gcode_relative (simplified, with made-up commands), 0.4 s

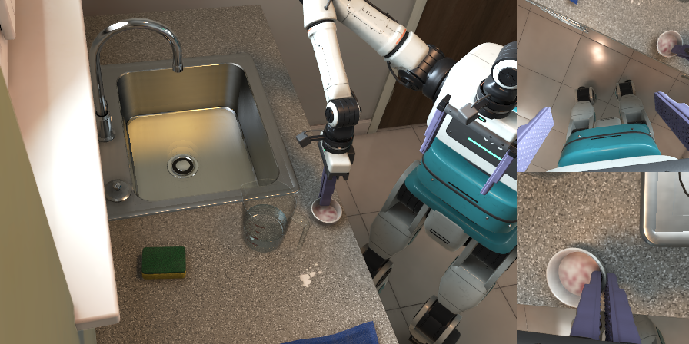R 334 -246 931, 13 14 -98, -66 -73 -19, 6. L 305 -16 1247, 0 0 -100, 0 -100 0, 128. Camera 1164 131 2101, -51 -36 -78, -68 73 11

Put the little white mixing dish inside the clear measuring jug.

T1 G91 G1 X0.8 Y-0.6 Z21.8 A-0.3 B0.1 C0.1 S0.0
